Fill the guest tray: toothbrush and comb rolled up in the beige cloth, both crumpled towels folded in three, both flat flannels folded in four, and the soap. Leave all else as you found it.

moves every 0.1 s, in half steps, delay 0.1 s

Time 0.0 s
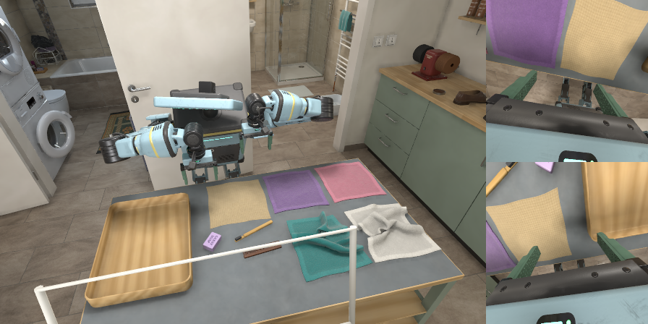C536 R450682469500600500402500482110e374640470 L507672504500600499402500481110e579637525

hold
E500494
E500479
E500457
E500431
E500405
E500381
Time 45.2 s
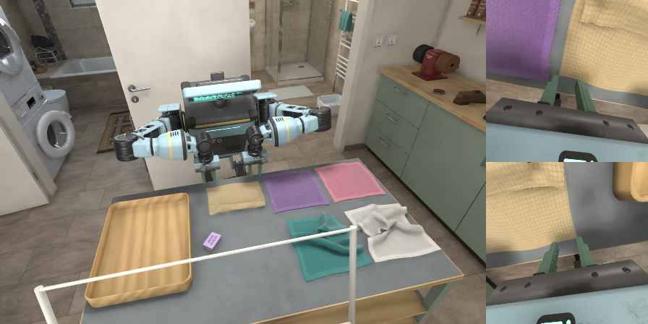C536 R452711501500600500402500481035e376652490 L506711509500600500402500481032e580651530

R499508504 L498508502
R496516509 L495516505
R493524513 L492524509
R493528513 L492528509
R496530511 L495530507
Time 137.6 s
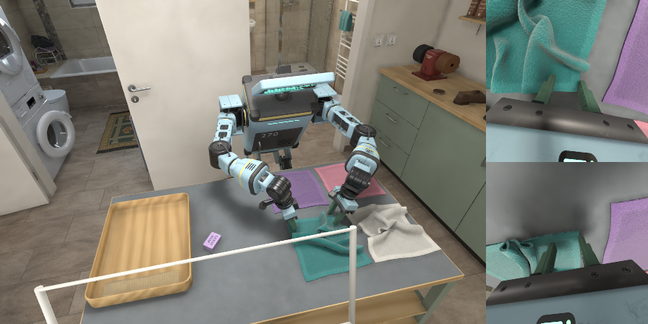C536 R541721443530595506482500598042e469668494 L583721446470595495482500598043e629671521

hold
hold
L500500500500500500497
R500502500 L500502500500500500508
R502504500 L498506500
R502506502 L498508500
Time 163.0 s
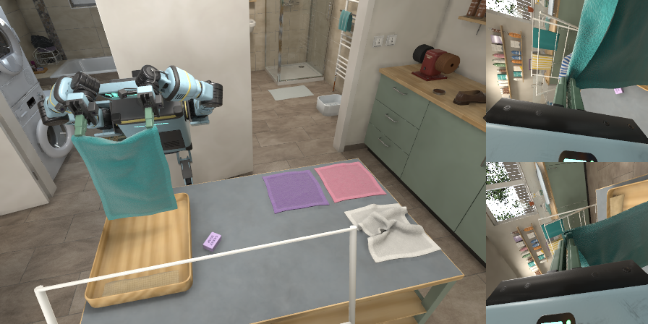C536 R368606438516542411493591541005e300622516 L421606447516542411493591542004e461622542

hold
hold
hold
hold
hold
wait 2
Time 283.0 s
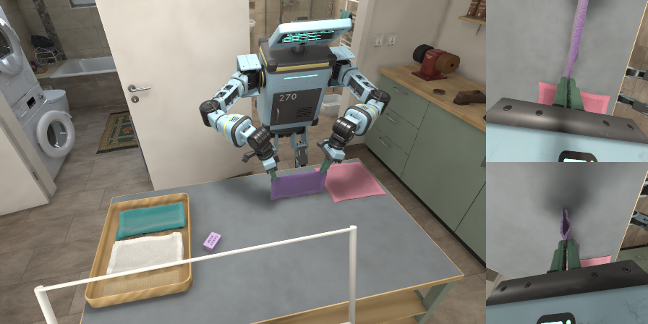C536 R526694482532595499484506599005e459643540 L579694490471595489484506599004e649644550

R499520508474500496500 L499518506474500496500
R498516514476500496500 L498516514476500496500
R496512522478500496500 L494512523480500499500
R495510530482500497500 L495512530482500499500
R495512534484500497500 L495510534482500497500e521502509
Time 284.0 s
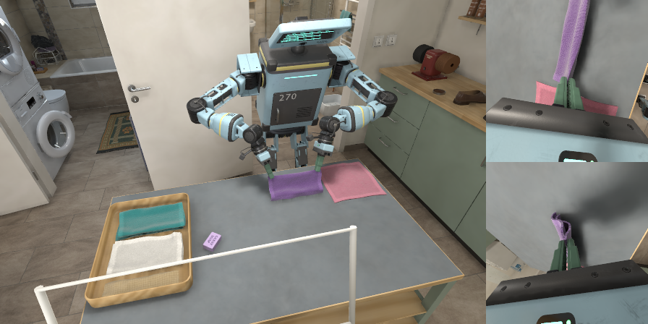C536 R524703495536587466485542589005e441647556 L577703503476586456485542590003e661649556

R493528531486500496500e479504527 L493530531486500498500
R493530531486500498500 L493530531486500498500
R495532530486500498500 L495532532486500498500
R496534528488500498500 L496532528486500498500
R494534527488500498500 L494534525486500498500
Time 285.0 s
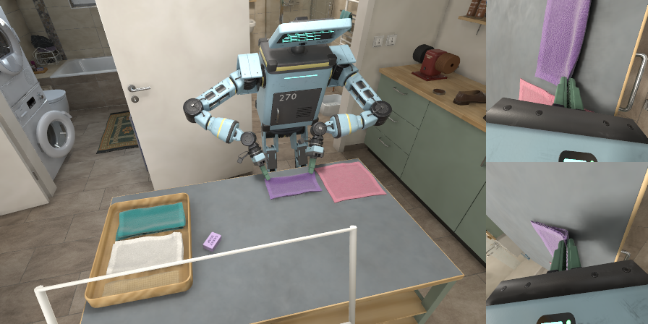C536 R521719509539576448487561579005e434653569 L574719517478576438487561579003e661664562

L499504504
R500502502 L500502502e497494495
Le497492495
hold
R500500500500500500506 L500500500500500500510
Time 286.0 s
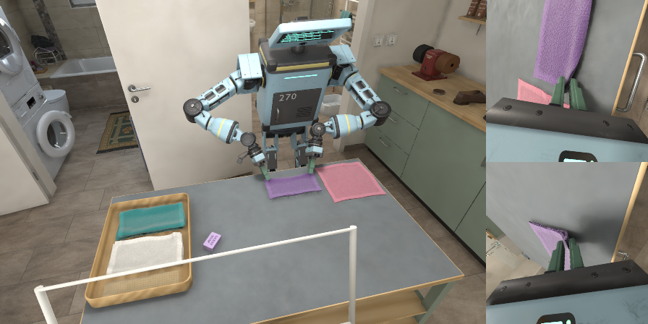C536 R521720510539575448487561578017e433654569 L574719517479575437487562578013e661664562

hold
hold
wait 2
R502482512506500501505 L504484511508500501505
R505466521512500502508 L507466521514500500508
R504460515518500503500 L503460517518500503500
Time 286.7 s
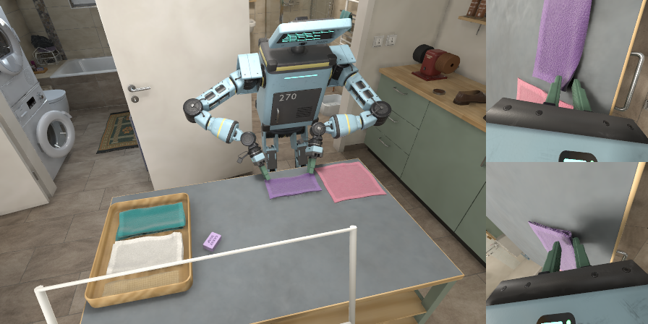C536 R521718511539576449487560579027e433653569 L574718519478576439487560579026e662664562

R501466506522500503500 L501466506522500503500
R499468496522500504500 L501468494522500504500
R502472490520500503500 L502472490520500503500
R503482492512500502500 L501484494512500502500
R502494498504500501503 L501492496504500501503
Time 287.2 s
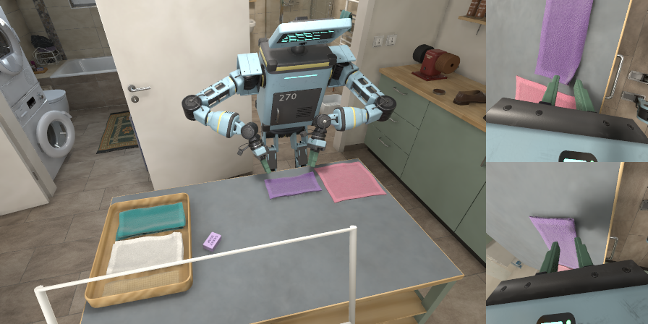C536 R522709512537585464486544589030e434647566 L575709520476585454485544589029e664656560

L500500500
hold
hold
hold
R512500498504500501500 L514500498502500500500
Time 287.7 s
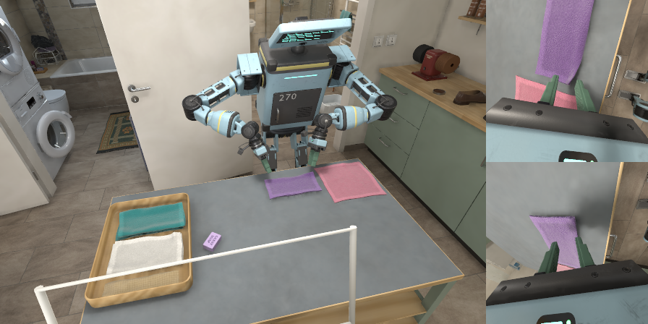C536 R522708512537586465485542589033e434647565 L575708520476586455485542589032e664655560

R529500497506500501500 L529500497506500501500
R548498493508500501500e535510457 L547500495508500501500
R562498494510500502503e547512447 L562500494510500502503
R572498493512500502500e558516441 L572498491512500502500
R576500492512500504500e566518442 L576498492514500502500
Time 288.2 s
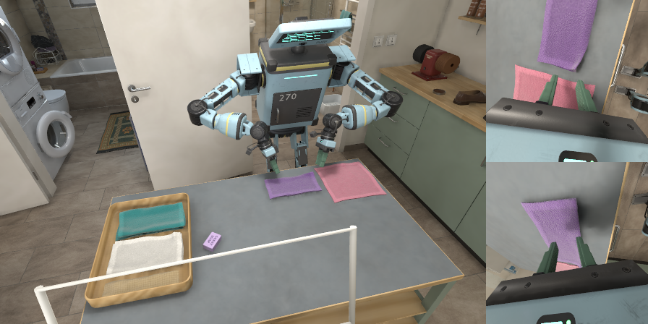C536 R533708511536589472485536592036e441650557 L586708518475589461485536592035e672653564

R578502492512500502500e572516445 L578500492514500502500
R577500490512500502500 L577500490514500502500
R574502492514500502500 L576504492514500502500
R577500490514500502503 L577502490512500502503
R577502490514500502500 L577504490512500502500
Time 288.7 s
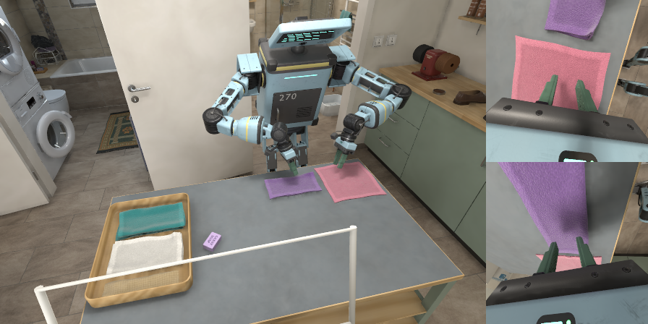C536 R554708508534593483484523596037e460654542 L608708516473592473484524596035e685648573

R577506490512500502500 L576506492514500502500
R575510490512500502500 L574512492514500502500
R574516492512500502500 L574518492514500500500
R575522490512500502500 L574522492514500500500e514494514
R573526489512500502500 L572524491514500502500
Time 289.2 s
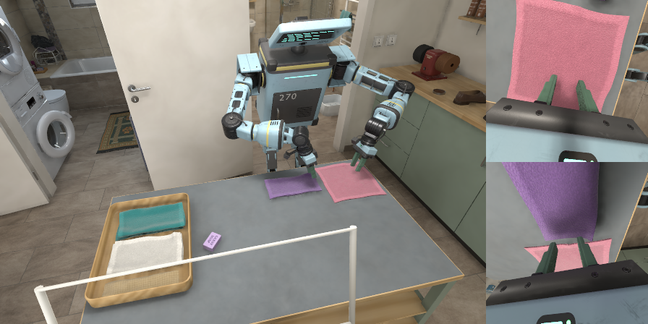C536 R575711506532595495484511598039e482657534 L628711514471595485484511598038e692646581

R568526491512500502500 L568528491512500502500
R560524489510500502500 L562526492510500502500
R546522491508500501500 L548522493508500501500
R533516495506500501500 L533516495506500499500
R516508499 L516508499504500499500
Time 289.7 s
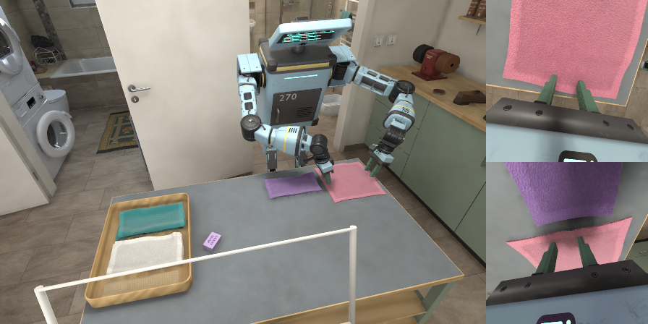C536 R590717503530595504483501599039e503660532 L644717512469595494484501599038e693647583

R504502499
hold
hold
R500506502 L498508500
R498514502500502500500 L498514500
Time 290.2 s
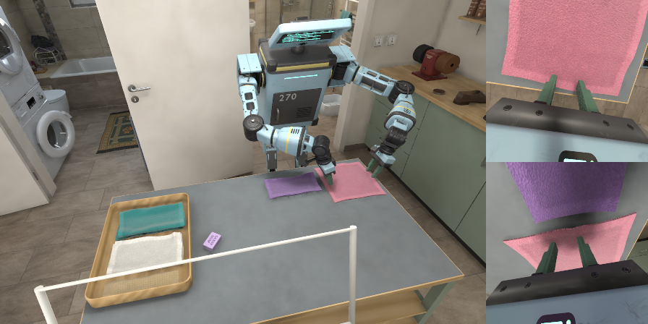C536 R593718503530595505484500599039e506660532 L646718512469595496484500599038e693648583

R498518502 L496518499498498500500
R498516502 L496516499
L498510502
hold
hold
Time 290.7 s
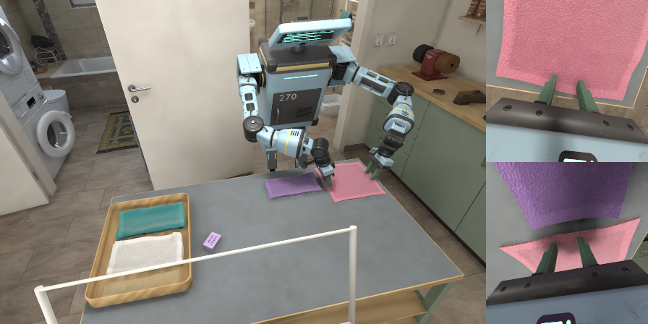C536 R592722504530595505484500599039e506662533 L645722512470595494483500599038e692649582

R502502500 L500502500
R502504500 L498506500
R502506502 L498508500
R502508500 L498508500
L496508499
R502506500
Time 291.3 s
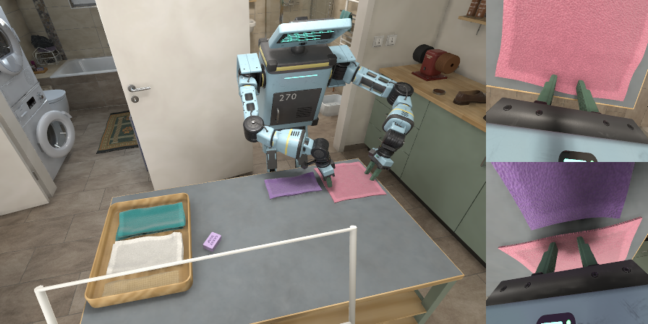C536 R592723504530595505484500599039e507662533 L645722512470595494483501599038e692650582

R502506500500500498497 L498508500502500500497
hold
hold
hold
R502506500502500500497 L498506500500500502497
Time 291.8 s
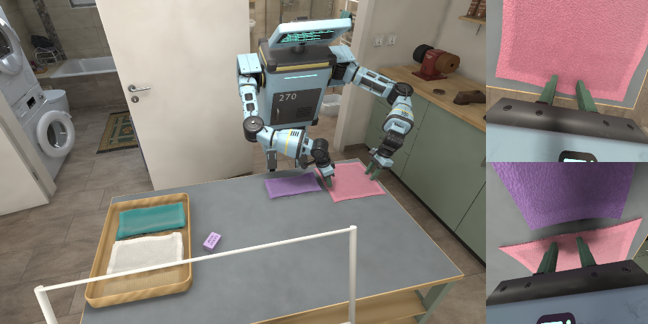C536 R592723504531595505484500599036e506662533 L645722512470595495483500599036e692650582

R502506500502500500497
R502506500500500500497 L500506500500500500497
hold
R500506500500500500497 L500508502500500500497
hold
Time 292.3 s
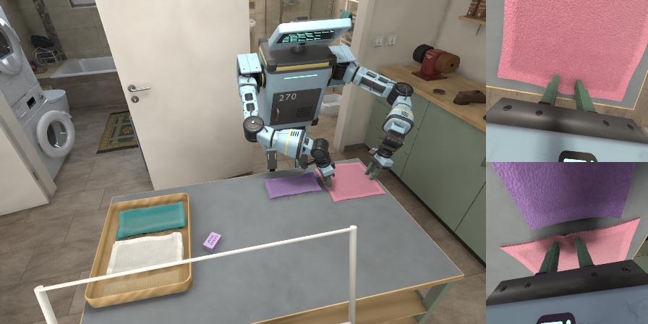C536 R593723504531595505485500599028e506662533 L645722511470595494483501599028e692650582

hold
hold
R500506500500500500497 L500508500502502500497
hold
R500506500502500502497 L500508500502500500497
R500508500
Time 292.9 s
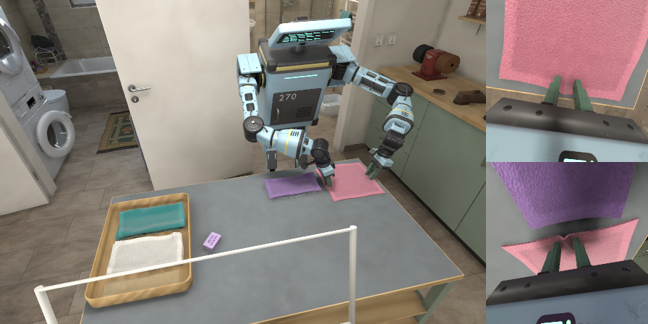C536 R593723504531595504484501599025e506662533 L645722512469595495484500599025e692650582

R500508500500500500497 L500508500500500500497
hold
hold
hold
R500508502502500500497 L500508502500500500496
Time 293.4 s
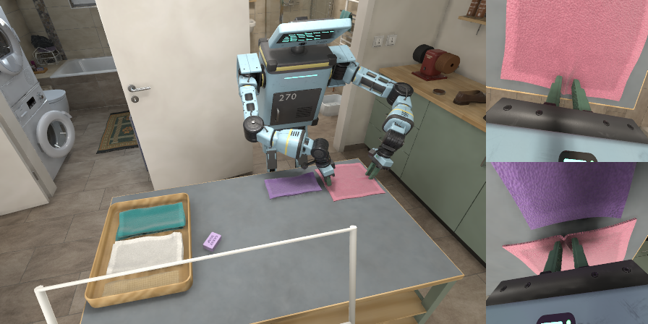C536 R593723504531595504484501599020e506662533 L644722511469595494484501599020e692650582

hold
R500508500500500500497
hold
R500506500502500502497 L500508500502500500496
hold
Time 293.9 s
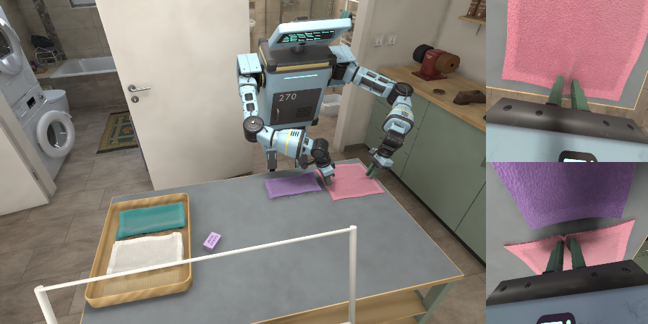C536 R593723504531595504484501599015e506662533 L644722511469595494484501599016e692650582

R500508500
R500508502500500500500
R500508502500500500494 L500510500500500500493
R500508500500500500494 L500510500500500500493
L500508502
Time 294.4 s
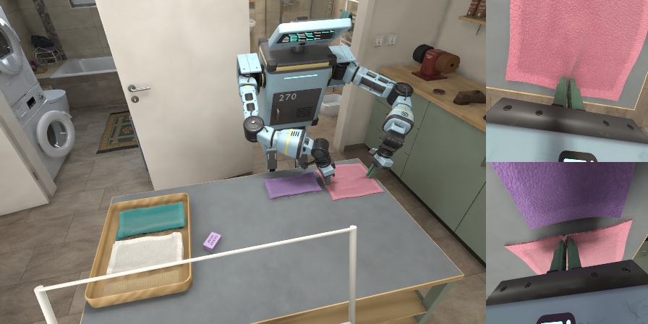C536 R593723504531595504484500599005e507662533 L644722511469595494484501599005e692650582

hold
hold
L500510502
hold
R500506500
hold
R500508500
L500508502
hold
hold
L500510502
hold
hold
hold
hold
hold
hold
L500508502
hold
L500510502
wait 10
L500508502
hold
L500510502
hold
hold
hold
R500510500
hold
R500508500
hold
hold
hold
hold
hold
hold
L500508502
hold
L500510502
hold
R500506500
R500508500
hold
hold
R500504500502500500500 L502504502
R498498500 L501500504
R498488498 L501490504504500499500
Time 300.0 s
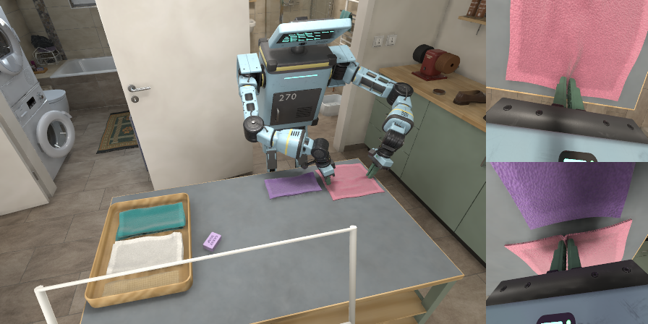C536 R593723504531595505484500599005e506662533 L644722511469595494484501599005e692650582

R498478498 L502478502
R498468498 L500468500
R499464496 L502466500
R501458494 L503460494
R501452492 L502452490
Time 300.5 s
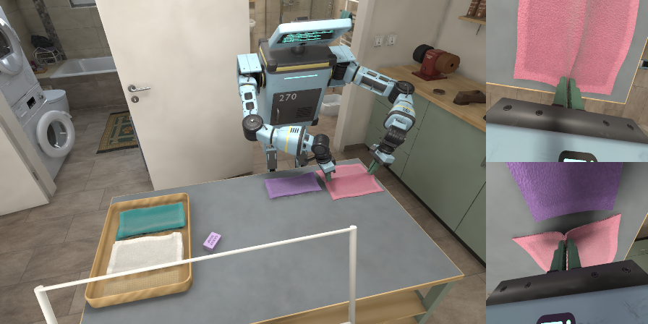C536 R592716503531595505484500599005e505659532 L645716512470595495484500599005e693648583

R502450488 L502450488
R502452486 L502452486
R505456485 L503456482e496476489
R503460480 L503460480
R504464476 L506462477
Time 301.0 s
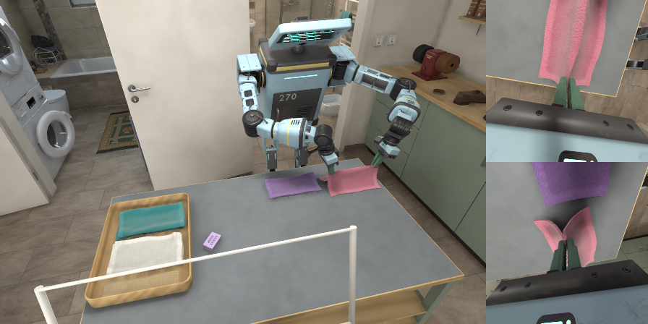C536 R593702500531595505484500599005e506652530 L645703508470595496484499599005e693642581

R504466474 L504468474
R506470473 L505470470
R507474471 L507474471
R504482476 L506482477
R503488482 L503488482
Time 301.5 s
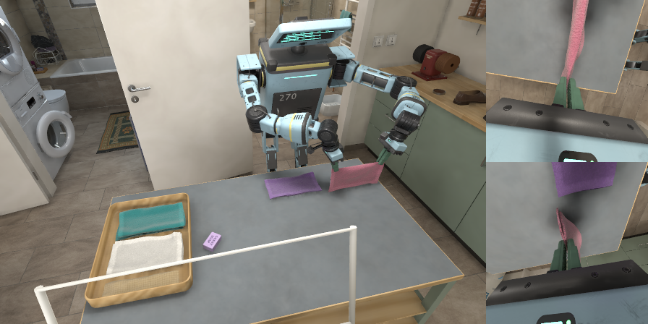C536 R594693493531595505484500599005e511646529 L647694501469595496484499599005e690639576

R501494492
R500498498
L500500500
hold
R500502500
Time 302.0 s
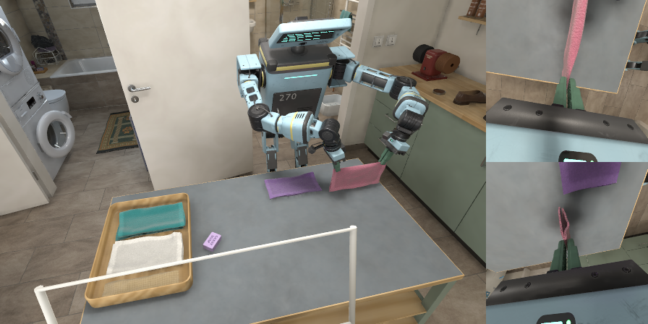C536 R595692490531595505484500599005e513645529 L647692499469595496484499599005e688638574

hold
L500502500
hold
hold
hold
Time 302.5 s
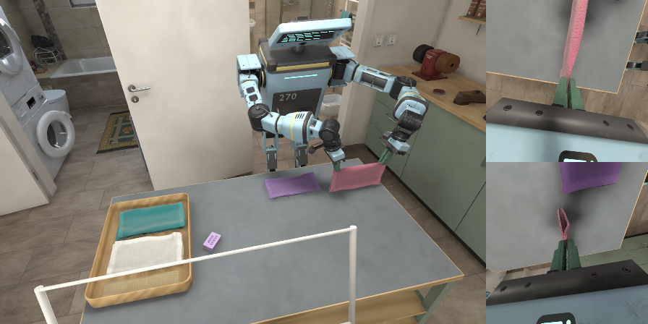C536 R595692490531595505484500599005e513645529 L647692499470595496484499599005e688638574

hold
hold
hold
hold
hold
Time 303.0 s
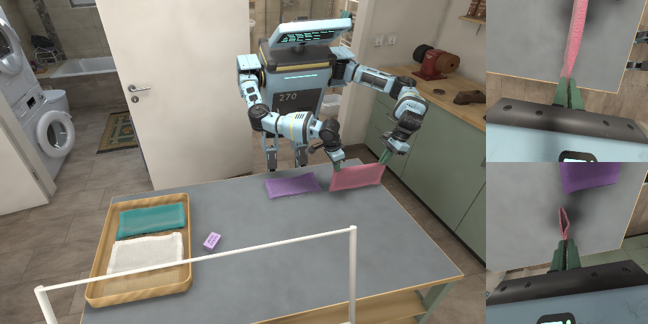C536 R595692490531595505484500599005e513645529 L647692499469595496484499599005e688638574

R500506498494500499500 L502504500494500499500
R500510498488500498500 L502510500488500498500
R500516502480500497500 L502516502480500497500
R499518504474500496500 L501518504474500496500
R499518508474498496500 L501520508474500496500
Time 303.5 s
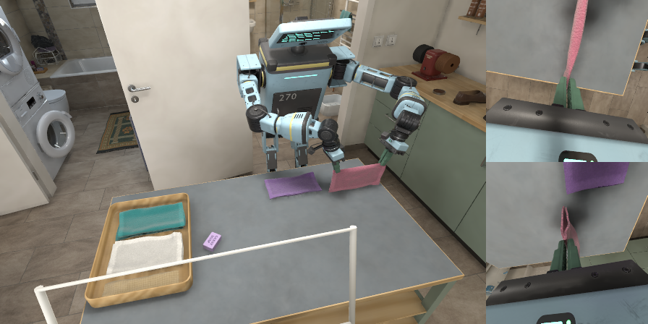C536 R595694490532595497484508598005e510646529 L647694499471595488484508598005e691639578

R498516514476498496500 L498516514476500496500
R496514524478500496500 L496514524478500496500
R495510530482500497500 L495510530480500497500
R495508534482500497500 L493510533482500497500e524496540
R494512536482500497500 L493512533484500497500
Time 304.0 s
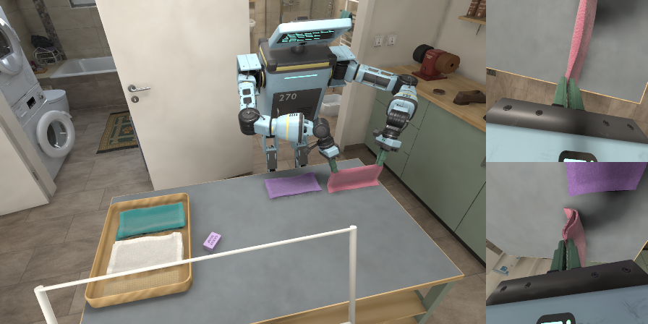C536 R594698495535591477485530594005e501649529 L647698504475591467485530594004e698641589

R492516535484500497500 L493514533484500497500
R493520533486500498500 L494518536484500497500
R493524531486500498500 L494522536486500500500
R495526534486500498500 L493526533486500500500
R495526534486500498500 L493528533486500498500
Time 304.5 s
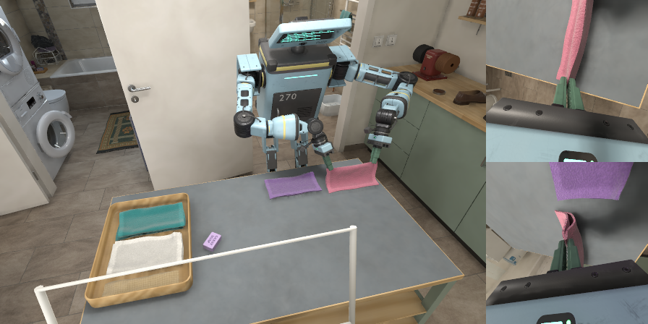C536 R592702504537585464486544589005e495654530 L645702513477586454485544589004e703642599

R493528533486500498500 L495528534486500498500
R495530534486500498500 L495528534486500498500
R495530532488500498500 L493530531488500498500
R495530530488500498500 L493530529488500498500
R493532529490500498500 L495530530488500498500
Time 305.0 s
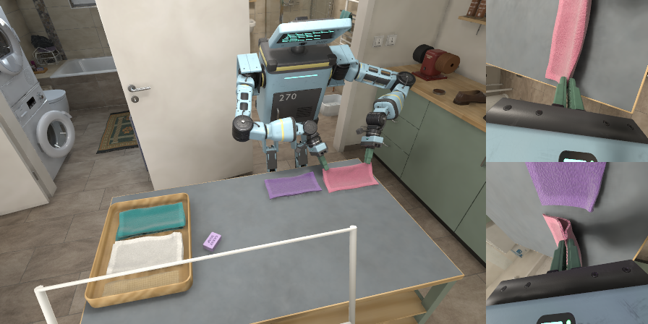C536 R591710513539579453487555582005e493661533 L643710522478580444486555583004e705646607

R495528530490498498500 L495528530490502498500
R496526528490500498500 L494524527492502499500
R496522524492500499500 L496520524494500499500
R497516520 L497516520494500499500
R497510516498500500500e502496498 L498512514
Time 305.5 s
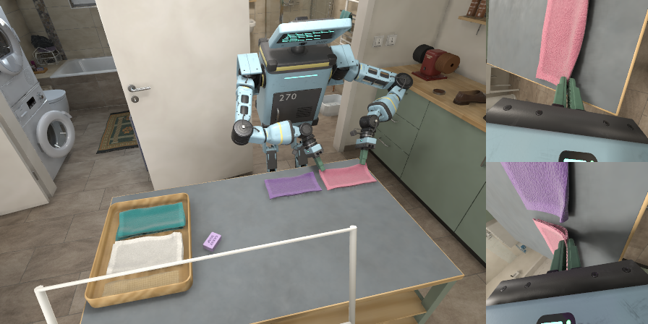C536 R589718521540574446487563577005e492668537 L642718529479575437488562578004e706650613

R496508512498500500500e505486493 L498508510498500500500
R499504504498500500500e503488492 L499504506
hold
hold
hold
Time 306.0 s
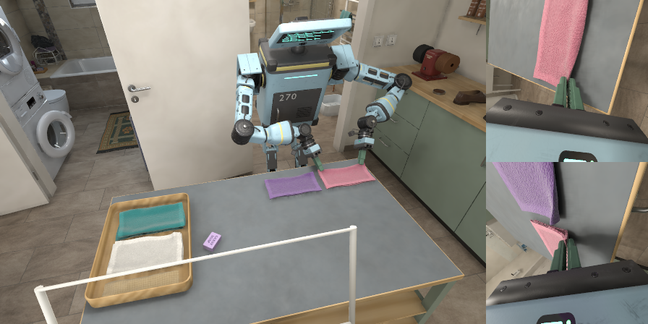C536 R589719523540573445488564576005e493667536 L641719532479574436488563576004e706651615

R500500500500500500506 L500500500500500500507
hold
R500500502
hold
hold
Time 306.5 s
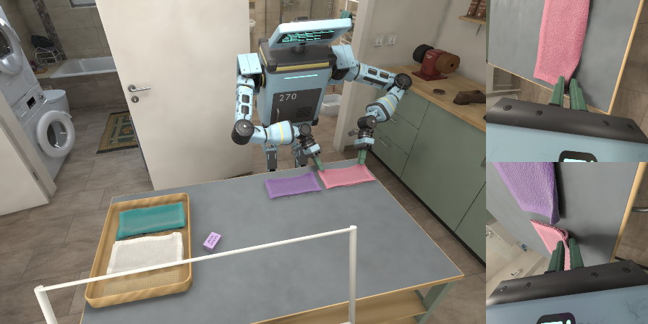C536 R589719523540573445488564576011e493667536 L641719532479574436488563576011e706651615

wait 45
R500500500500500500511 L500500500500500500511
hold
L500500502
hold
hold
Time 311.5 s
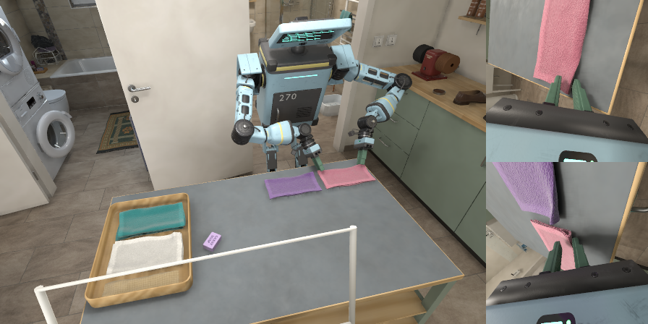C536 R589719523540573445488564576022e493667536 L641719532479574436488564576022e706651615

hold
R489482508510500502505 L489482506510500502504
R481464515520500503510 L482464513520498503509
R486456510524500504500 L484456510524500504500
R494462501526500504504 L493462503524500504505
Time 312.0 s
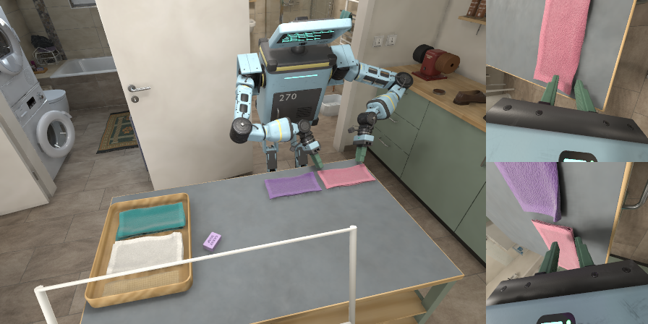C536 R586714525539579452487556582032e491664535 L639714534479579443486556582031e706649614

R501468492526500504500 L501468492524500504500
R504472486523500506500 L504472486524500504500
R502482490514500502500 L502482490516500503500
R501492496
hold
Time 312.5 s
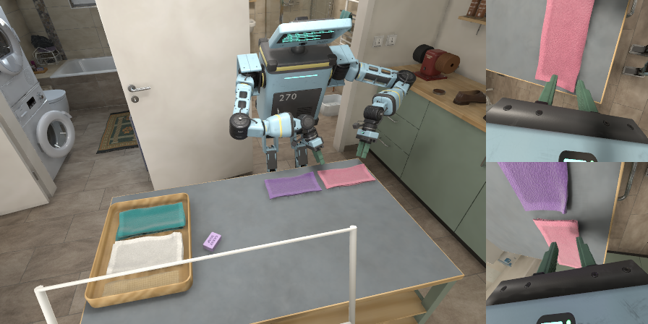C536 R587707523537587467485540590036e490657532 L639707532476587458485540590036e706644608

hold
R496500497499496504500 L498500498502496500500
R491500494499490506503 L495498493506490501500e498496486
R485500490499484508500 L491498491508482503500
R480500487498480510500 L488498488510476504503
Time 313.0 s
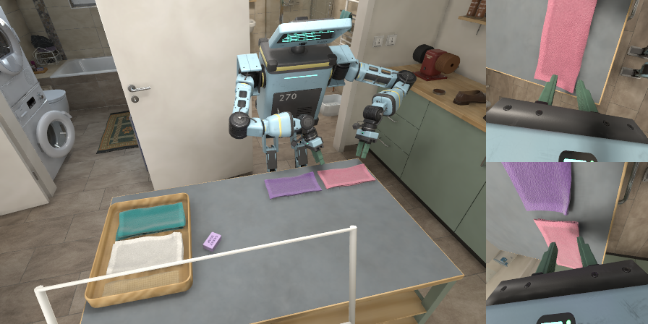C536 R585707523536588469479540589039e489655532 L638707531477588459480537591036e706644607

R476498486498478514500 L488500488512472504500
R476498484498476514500e487468494 L488498488513472506500
R474500484498474514500 L486500488513470506500
R474500484500472514503 L486500486514470504500
R474500484500474514500 L486500488514470504500
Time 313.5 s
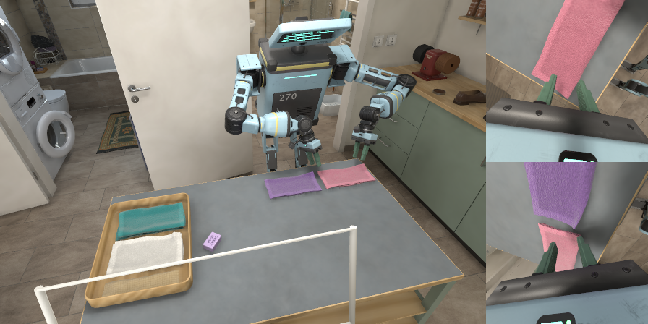C536 R579707519531592475455538581039e486648530 L635707528483592464455526585039e702646599

R474500484497474516500 L486498488513470506503
R474500484497474516500 L486500488513470506500
R474500484498474514500 L486502488513470506500
R474500484498474514500 L486500486514470504500
R474502484498474514503 L484500487514470504500e481500467
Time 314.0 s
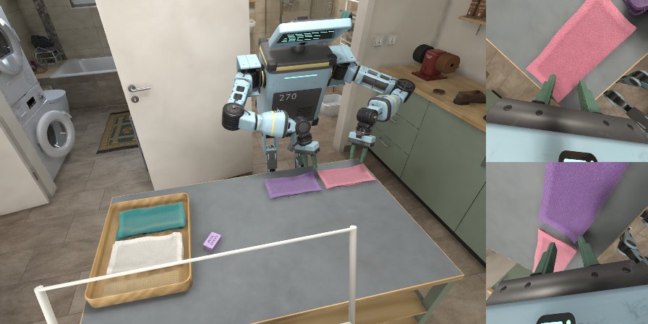C536 R572707514524595480432531566042e483643530 L631707524487595471431512571042e697648590

R475500482500474514500 L484500487512472504500
R474500484500472514504 L486502488512470504503
R476502484500472512500 L486502486512470502500
R476504486502472511500 L488504488512470500500
R476506484504470511500 L486506488510468500500
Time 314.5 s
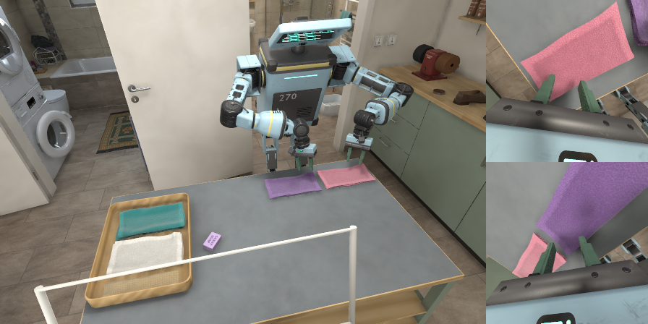C536 R565707510517597485414522546046e481639530 L626707521491598480413503550045e692650582

R474508484504470511500 L486508488510468500503
R474510486504470511503 L486512488511470498500
R476512484505470509504 L486512488511470498500
R476512484505470509500 L486514488510468500500
R474514484502470511500 L486514488510468500500
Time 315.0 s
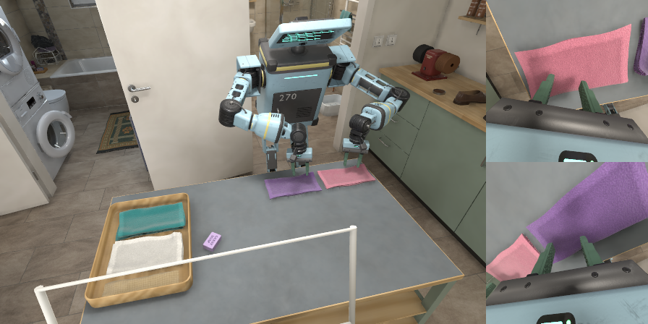C536 R558710506511599494403512520050e480638530 L623710517497599488402500522048e684652574

R474514484502470511500 L485514490510470500500
R474516486504470511500 L486514488510470500503
R476516486504472511503 L488516488509470497500e473504479
R480514487503474509500 L487516490508474499500
R484510489501480506500 L489510492506480499500
